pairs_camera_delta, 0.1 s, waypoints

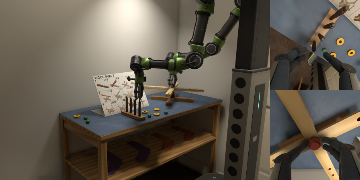R 319 -45 2131, -6 99 14, -60 8 -80, 39, tips 0 -29 145, 12 27 146, -12 28 146. L 31 41 1641, 0 98 22, 34 -20 92, 43, tips 0 31 146, 12 -30 147, -12 -30 146. Base. Camera 1351, 0 -98 -21

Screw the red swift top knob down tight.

R: position x=+2 y=-2 z=+1 rotation rx=+1.1 ry=-22.4 rz=-5.0 grip=+1 thumb thumb_x=+0 thumb_y=+0 thumb_z=+0 index index_x=+0 index_y=+0 index_z=+0 middle middle_x=+0 middle_y=+0 middle_z=+0 | L: position x=-1 y=+0 z=+0 grip=+1 thumb thumb_x=+0 thumb_y=+0 thumb_z=+0 index index_x=+0 index_y=+0 index_z=+0 middle middle_x=+0 middle_y=-1 middle_z=+0 | base forward=+0 left=+1 turn_left=+0.0
